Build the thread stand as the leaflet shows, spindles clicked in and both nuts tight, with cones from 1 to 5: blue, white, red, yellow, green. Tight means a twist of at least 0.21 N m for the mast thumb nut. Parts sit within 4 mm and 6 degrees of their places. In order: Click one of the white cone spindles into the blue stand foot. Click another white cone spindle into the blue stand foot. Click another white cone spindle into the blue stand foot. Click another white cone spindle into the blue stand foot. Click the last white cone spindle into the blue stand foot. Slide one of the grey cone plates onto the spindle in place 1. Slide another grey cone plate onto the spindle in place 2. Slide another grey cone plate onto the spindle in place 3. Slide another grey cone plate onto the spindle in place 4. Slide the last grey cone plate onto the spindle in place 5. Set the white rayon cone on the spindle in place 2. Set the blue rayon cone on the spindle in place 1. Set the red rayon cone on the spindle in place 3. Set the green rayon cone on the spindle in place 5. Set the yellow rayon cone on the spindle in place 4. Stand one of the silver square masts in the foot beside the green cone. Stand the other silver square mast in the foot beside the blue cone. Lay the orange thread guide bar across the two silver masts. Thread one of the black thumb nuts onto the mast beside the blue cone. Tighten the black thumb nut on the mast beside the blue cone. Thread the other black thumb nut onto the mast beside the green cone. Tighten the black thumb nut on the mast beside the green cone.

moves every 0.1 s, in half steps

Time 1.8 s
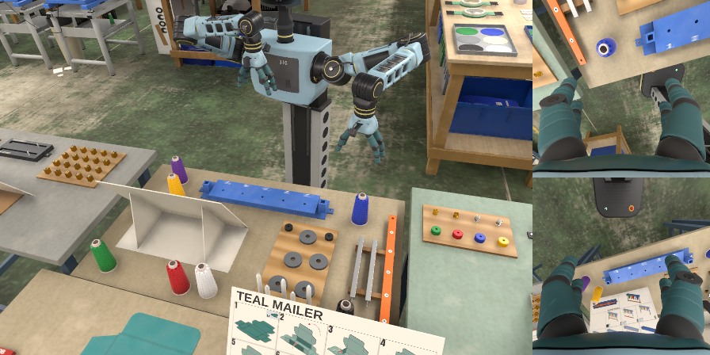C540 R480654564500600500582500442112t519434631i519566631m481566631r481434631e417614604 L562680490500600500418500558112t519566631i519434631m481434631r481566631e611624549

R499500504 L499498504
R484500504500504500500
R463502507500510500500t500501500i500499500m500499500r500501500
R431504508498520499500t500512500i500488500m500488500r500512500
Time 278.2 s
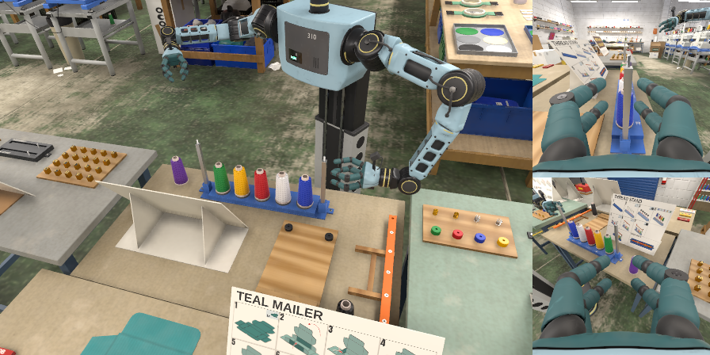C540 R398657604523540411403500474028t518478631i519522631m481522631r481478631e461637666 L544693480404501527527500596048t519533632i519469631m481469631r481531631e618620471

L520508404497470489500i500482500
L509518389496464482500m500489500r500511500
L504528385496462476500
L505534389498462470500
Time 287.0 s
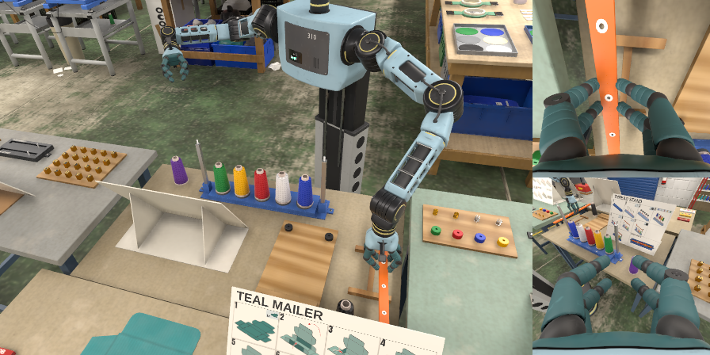C540 R399657604523540411403500474028t518478631i519522631m481522631r481478631e461637666 L562722415500600500403500523017t519500628i519466631m481467631r481500628e605626464

L407426491502464501500
L398428503500460500500
L396428517500456500500
L397430534500456500500
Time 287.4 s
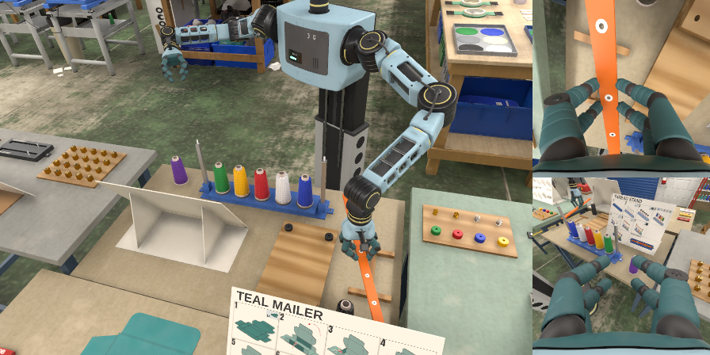C540 R398657604523540411403500474028t518478631i519522631m481522631r481478631e461637666 L545710415500600500400500498017t519499628i519466631m481467631r481500628e600626461

L401430546500454500500
L404434557500454500500
L406436564500456500500
L410440571502456501500e466496489
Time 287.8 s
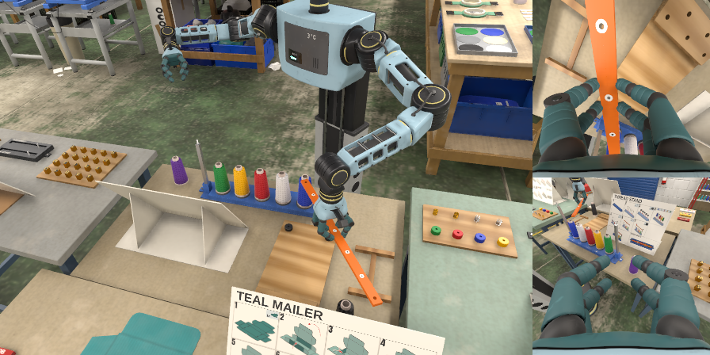C540 R398657604523540411403500474028t518478631i519522631m481522631r481478631e461637666 L528698425500600499404500471017t519499628i519466631m481467631r481500628e595626459

L413442576502456501500e460494487
L417446583502456501500
L420448588500458500500
L423450593500458500500
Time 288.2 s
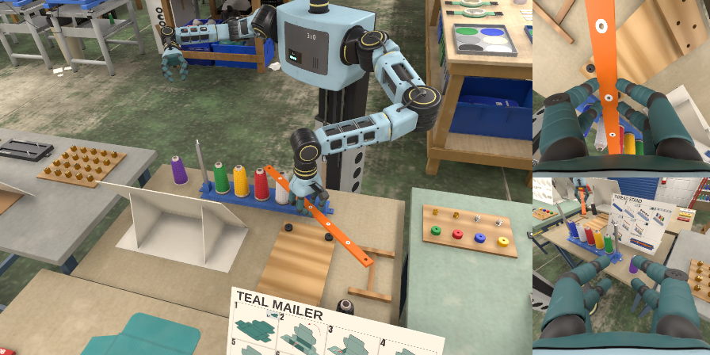C540 R398657604523540411403500474028t518478631i519522631m481522631r481478631e461637666 L513689439500600500415500448017t519499628i519466631m481467631r481500628e588625457

L424452596502458501500t499482488
L428454599502460501500
L429456601502460501500
L433458602502462501500
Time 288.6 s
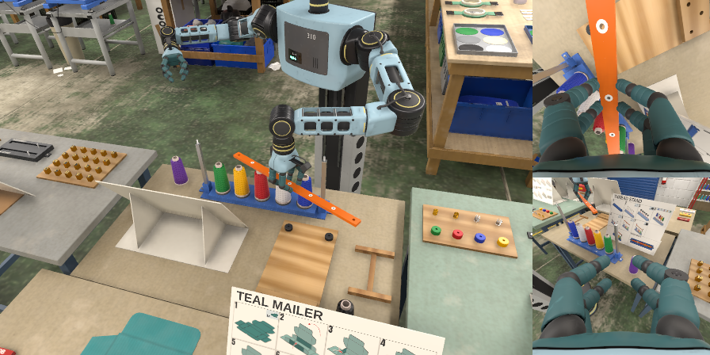C540 R398657604523540411403500474028t518478631i519522631m481522631r481478631e461637666 L500681456500600500430500428017t518500628i519466631m481467631r481500628e578626456

L436460605499462502500
L440464608500462500500
L443466611502462501500
L446470614502464501500
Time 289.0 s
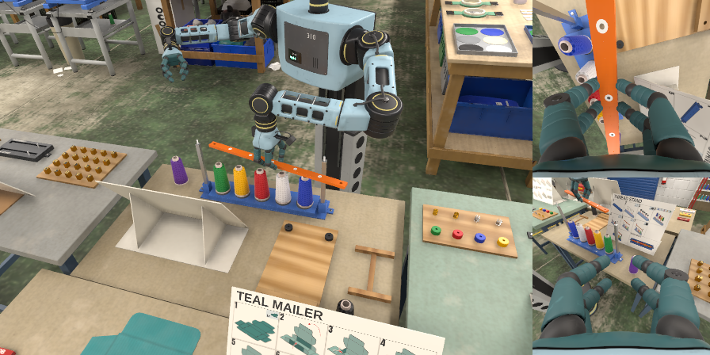C540 R398657604523540411403500474028t518478631i519522631m481522631r481478631e461637666 L489675475500600500448500414017t518500628i519466631m481467631r481500628e565628456

L448474614502466501500
L455480612502468501500
L463488606502472501500
L473500586502478501500
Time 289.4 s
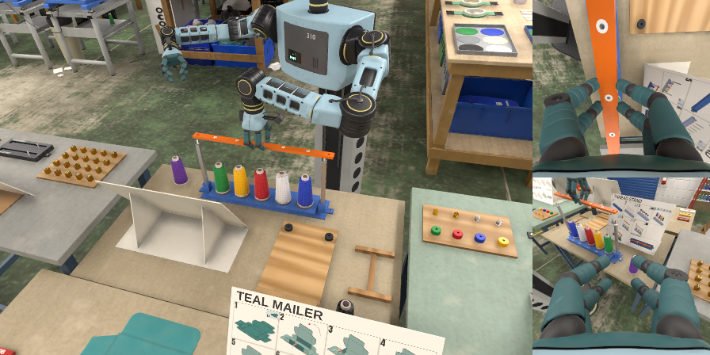C540 R398657604523540411403500474028t518478631i519522631m481522631r481478631e461637666 L481672494500600500465500406017t518500628i519466631m481467631r481500628e550629460

L483512562500486500500
L493520533
L500522515t500482489r500473479
L503516503
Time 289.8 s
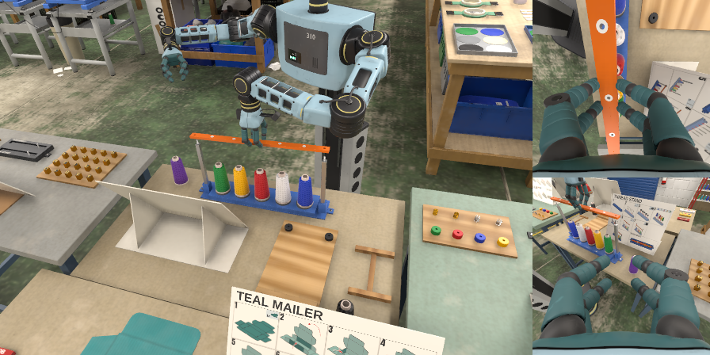C540 R398657604523540411403500474028t518478631i519522631m481522631r481478631e461637666 L479675500501600500469500405017t518500629i519466631m481467631r481500628e545631463

hold
L504502499501500502500
hold
hold
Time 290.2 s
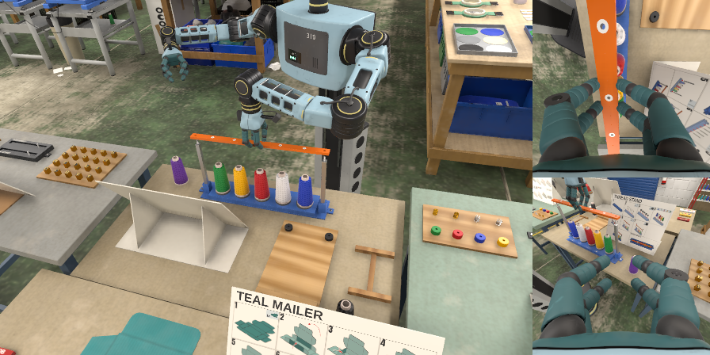C540 R398657604523540411403500474028t518478631i519522631m481522631r481478631e461637666 L479676500500600500469500405017t518500629i519466631m481467631r481500628e545632463

L502498501
L502500501
L502502501
L504504499
L504504499500502500500
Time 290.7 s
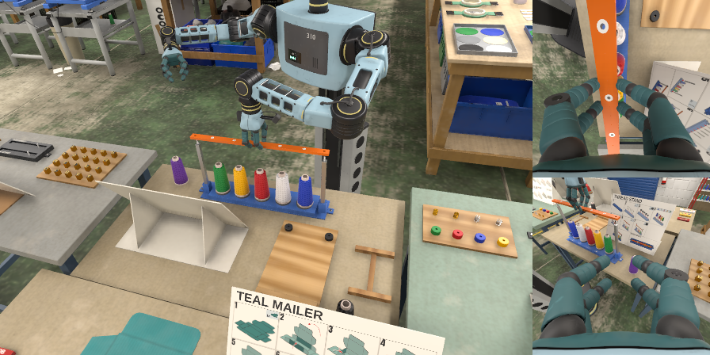C540 R398657604523540411403500474028t518478631i519522631m481522631r481478631e461637666 L479677500500600500469500405017t518500629i519466631m481467631r481500628e545632463

L504506499
L504508499
L502510499
L502510499
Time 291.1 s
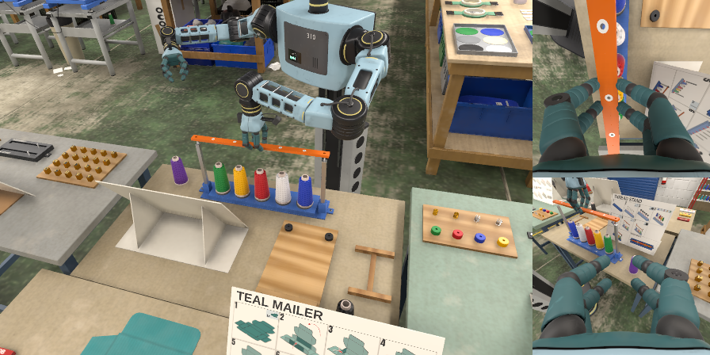C540 R398657604523540411403500474028t518478631i519522631m481522631r481478631e461637666 L479678500500600500468500405017t518500629i519466631m481467631r481500628e546632463

L502510499
L504512501
L504512501
L504512501
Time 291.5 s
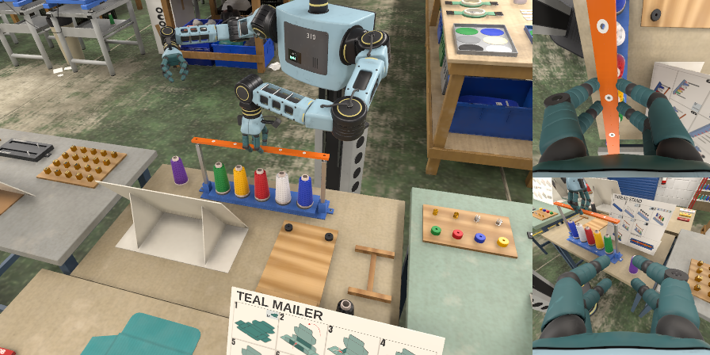C540 R398657604523540411403500474028t518478631i519522631m481522631r481478631e461637666 L479681500500600500469500405017t518500629i519466631m481467631r481500628e546633463

L504510499
L502510499
L502510499
L502510501
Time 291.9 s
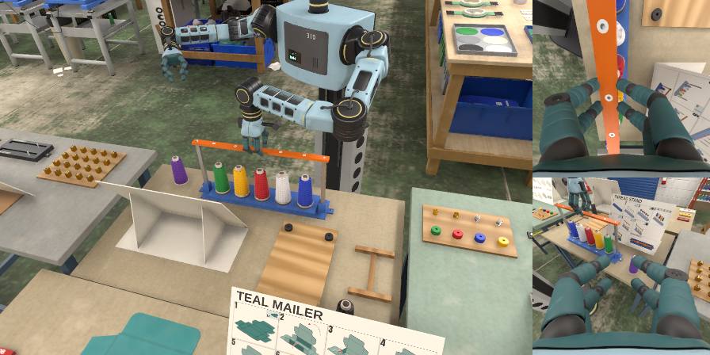C540 R398657604523540411403500474028t518478631i519522631m481522631r481478631e461637666 L479683500500600500469500405017t518500629i519466631m481467631r481500628e546634463

hold
L504502501
L504498499
hold
hold
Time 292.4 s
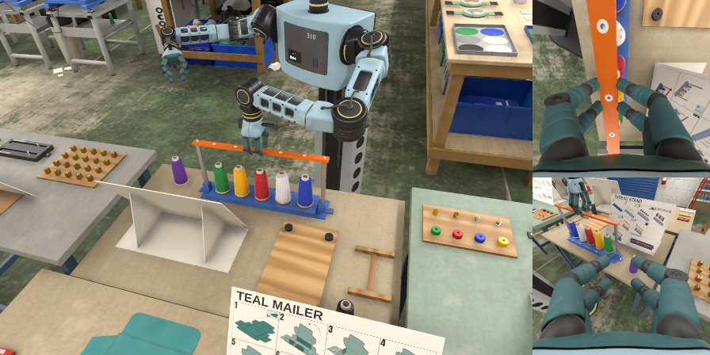C540 R398657604523540411403500474028t518478631i519522631m481522631r481478631e461637666 L479683500500600500469500405017t518500629i519466631m481467631r481500628e546634463

Lt501482489r499473480
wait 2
Lt500490494i500522494m500522494r500484490
L502500501t500499500i500502500m500502500r500498500
Lt500502500i500498500m500498500r500502500
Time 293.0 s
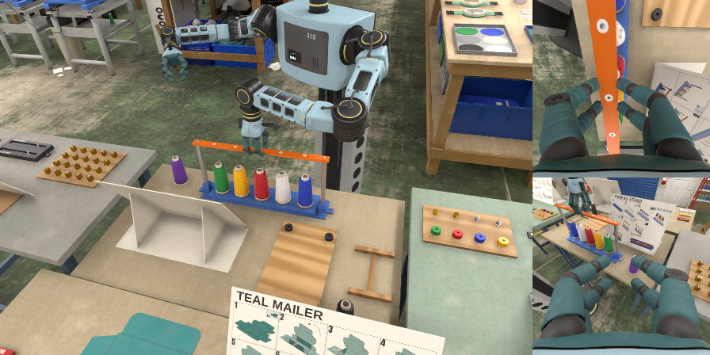C540 R398657604523540411403500474028t518478631i519522631m481522631r481478631e461637666 L479683500500600500469500405019t519501629i519466631m481466631r481501629e546634463

Lt500504500i500496500m500496500r500504500
Lt500514500i500492500m500492500r500515500
Lt499535500i500478499m500478499r500536500
Lt499530502i500479500m500479500r500535501
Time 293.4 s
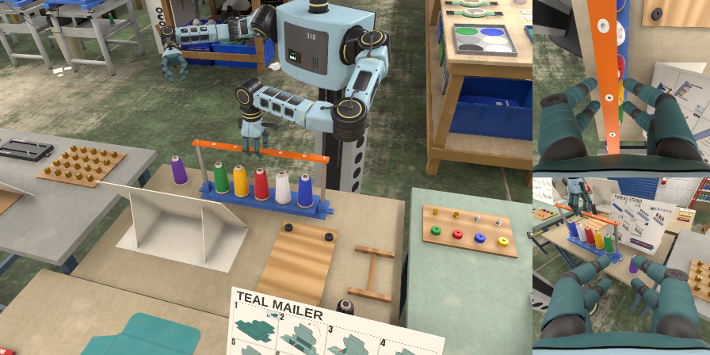C540 R398657604523540411403500474028t518478631i519522631m481522631r481478631e461637666 L479683500500600500469500405043t519516630i519457631m481457631r481515630e546634463

Lt500524501i500488500m500488500r500525501
Li500501500m500499500
Li500507500m500507500
Lt500502500i500509500m500510500
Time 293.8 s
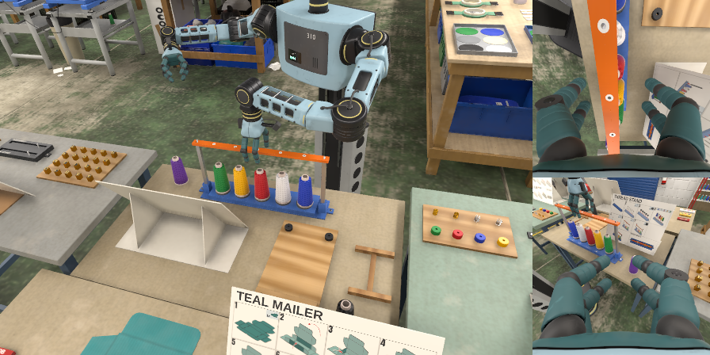C540 R398657604523540411403500474028t518478631i519522631m481522631r481478631e461637666 L479683500500600500469500405075t519539631i519447631m481447631r481539631e546634463

Li500510500m500511500r500501500
Li500510500m500509500
L504496499t500501500i500507500m500506500
L504486499
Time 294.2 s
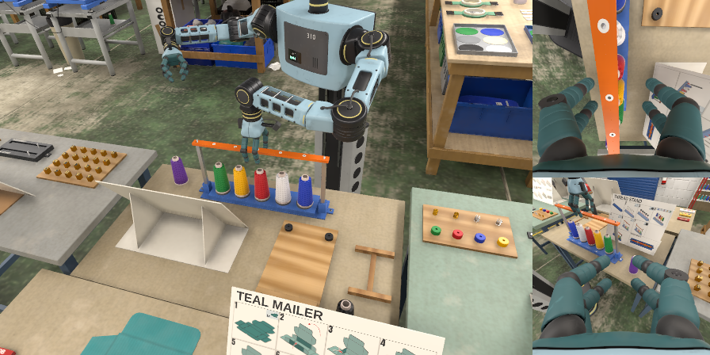C540 R398657604523540411403500474028t518478631i519522631m481522631r481478631e461637666 L479683500500600500469500405066t519540631i519458631m481458631r481540631e546634463

L504474499
L506462491
L512456480500498500500t500494500i500506500m500506500r500494500
L526468459t500488500i500512500m500512500r500488500
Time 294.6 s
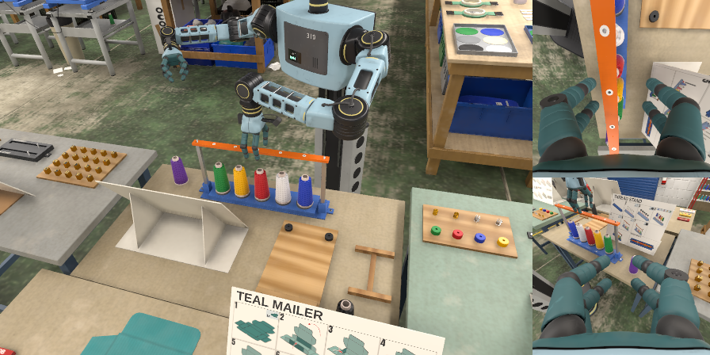C540 R398657604523540411403500474028t518478631i519522631m481522631r481478631e461637666 L479678499500600500469500405063t519540631i519460631m481460631r481539631e547632462

L539486438500496500500t500488500i500512500m500512500r500488500
L555516420500494500500t500488500i500512500m500512500r500488500
L566538410500490500500t500489500i500512500m500512500r500489500
L573558412500488500500t500496499i500506499m500506499r500494499
